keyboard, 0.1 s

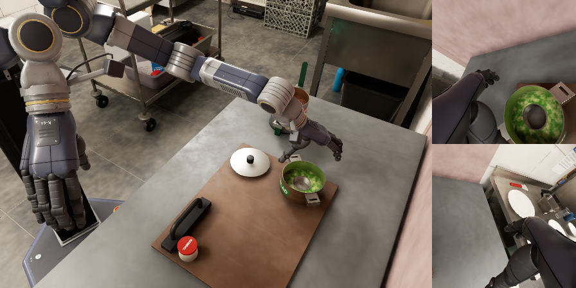R -224 423 328, 0 100 0, 17 0 -99, 96, tips 15 -12 123, 21 106 124, 4 106 125, -13 107 122, -28 104 102. L 250 644 601, 1 100 0, -100 1 -6, 96, tips 15 29 114, 21 -122 114, 4 -123 115, -13 -122 112, -29 -119 90. Base. Camera 738, 0 70 72, 100 1 0

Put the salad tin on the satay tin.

L> a5 f3 s10 q1 x1
